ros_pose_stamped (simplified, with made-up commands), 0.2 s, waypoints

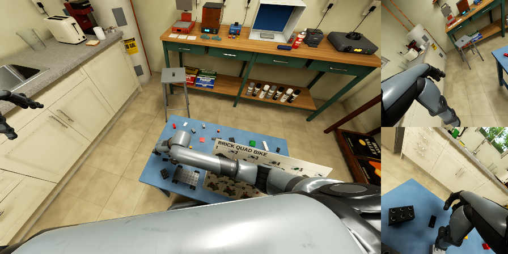R 424 96 46, 0 0 -100, 43 90 0, 26, tips 17 17 108, 27 75 109, 6 44 75, -13 40 67. L 434 472 413, 1 0 -100, -100 0 -1, 96, tips 17 13 122, 29 -106 123, 6 -107 125, -18 -107 121. Base. Head -7 55. Camera 122 -9 719, 57 -7 -82, -13 -99 0
right_pose: {position: {x: 0.4244, y: 0.0958, z: 0.0459}, orientation: {x: 0.218, y: 0.976, z: -0.002, w: 0.000}}
right_gripper: {position: 0.0261}
right_thumb: {thumb_x: 0.0173, thumb_y: 0.0170, thumb_z: 0.1079}
right_index: {index_x: 0.0266, index_y: 0.0755, index_z: 0.1090}
right_middle: {middle_x: 0.0056, middle_y: 0.0437, middle_z: 0.0752}
right_ring: {ring_x: -0.0131, ring_y: 0.0403, ring_z: 0.0665}
left_pose: {position: {x: 0.4337, y: 0.4718, z: 0.4128}, orientation: {x: -0.706, y: 0.708, z: -0.003, w: 0.003}}
left_gripper: {position: 0.0960}
left_thumb: {thumb_x: 0.0169, thumb_y: 0.0127, thumb_z: 0.1220}
left_index: {index_x: 0.0291, index_y: -0.1060, index_z: 0.1235}
left_middle: {middle_x: 0.0056, middle_y: -0.1069, middle_z: 0.1246}
left_ring: {ring_x: -0.0180, ring_y: -0.1070, ring_z: 0.1210}
base: {forward: 0.0000, left: 0.0000, turn_left: 0.000}
head: {pan: -0.127, tilt: 0.953}

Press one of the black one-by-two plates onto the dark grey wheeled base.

right_pose: {position: {x: 0.4240, y: 0.1000, z: 0.0338}, orientation: {x: 0.218, y: 0.976, z: -0.002, w: 0.000}}
right_gripper: {position: 0.0262}
right_thumb: {thumb_x: 0.0173, thumb_y: 0.0168, thumb_z: 0.1079}
right_index: {index_x: 0.0263, index_y: 0.0757, index_z: 0.1090}
right_middle: {middle_x: 0.0056, middle_y: 0.0437, middle_z: 0.0753}
right_ring: {ring_x: -0.0131, ring_y: 0.0404, ring_z: 0.0664}
left_pose: {position: {x: 0.4337, y: 0.4714, z: 0.4129}, orientation: {x: -0.706, y: 0.708, z: -0.003, w: 0.003}}
